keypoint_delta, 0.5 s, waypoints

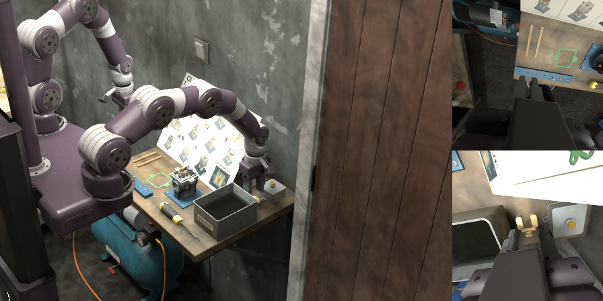R 94 1194 1572, 0 100 1, 77 -1 64, 42. L -338 1074 1802, 1 100 1, 63 0 -78, 12. Base. Camera 1255, 0 55 83, 100 0 0

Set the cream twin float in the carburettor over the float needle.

R499532500 L500500500 B500500500
